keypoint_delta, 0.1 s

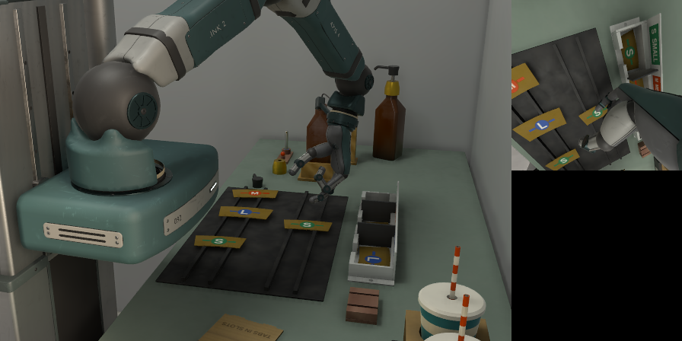R 102 445 1200, -79 52 -33, 58 81 -9, 38, tips 15 11 125, 15 83 125, 6 43 74. Base. Camera 526, 0 33 95, 100 0 0

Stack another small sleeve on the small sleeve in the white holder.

R496498475494516577497509531t500500500i500500500m500500500 B500500500
